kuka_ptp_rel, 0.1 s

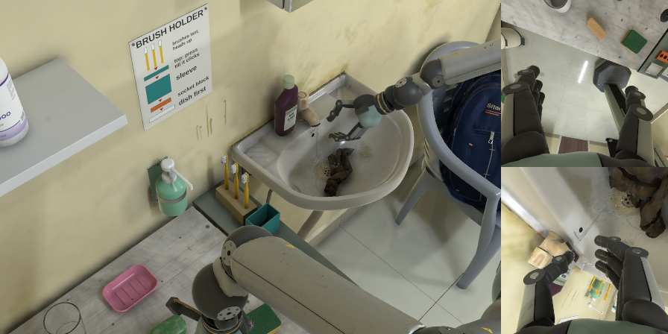R joints 80 74 -110 105 -14 -14 -47, 620 -356 131, 68 24 -69, -70 49 -52, 32, tips 0 -25 145, 23 24 147, 0 24 147, -23 24 147. L joints -18 133 9 109 -62 33 -142, 460 446 339, 0 0 -100, 0 -100 0, 126, tips 0 76 145, 23 -74 147, 0 -74 147, -23 -74 147. Torso joints 860. Base. Camera 233 755 1259, 34 -57 -75, -85 -53 1

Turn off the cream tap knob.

R: PTP_REL {A1 -0.32, A2 0.59, A3 -0.20, A4 -2.18, A5 2.84, A6 4.82, A7 -6.76}
R: GRIP(32.1)
